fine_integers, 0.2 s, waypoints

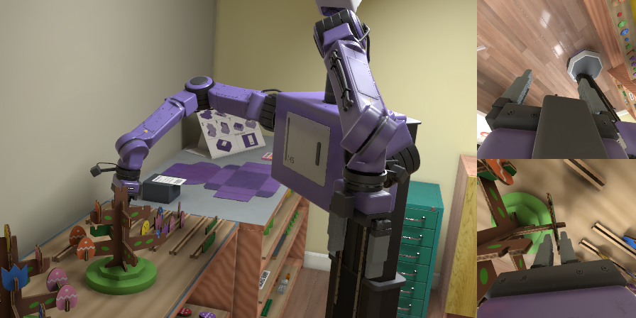R 510 -340 920, 17 1 -98, 3 -100 -1, 18. L 333 483 1149, 0 0 -100, 0 -100 0, 94. Base. Camera 922 1194 1560, -44 -86 -27, -90 44 6
50982,-34009,92017,-31208,-432,-2742,1795,33323,48331,114932,-31413,-1,-2,9400,0,0,0

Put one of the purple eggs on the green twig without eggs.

50165,-35830,94506,-31264,-1265,-2481,3194,33305,48356,114917,-31414,-8,-7,9400,1,1,1
